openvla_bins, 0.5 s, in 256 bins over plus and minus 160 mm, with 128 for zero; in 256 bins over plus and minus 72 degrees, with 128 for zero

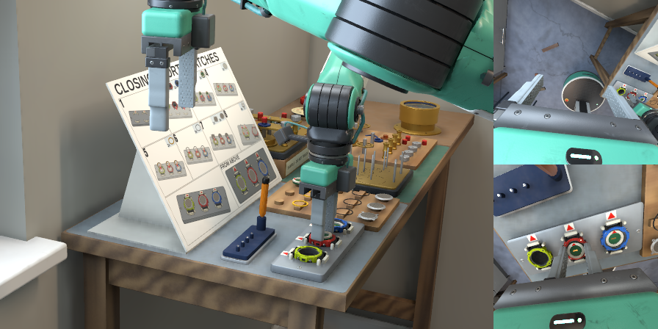R 126 107 1354, -4 95 30, 48 -25 84, 30. L -87 -68 981, -4 95 30, 19 -29 94, 110. Base. Camera 545, 4 -95 -30

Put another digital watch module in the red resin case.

127 128 128 128 128 128 103 128 128 128 128 128 128 255 128 128 128
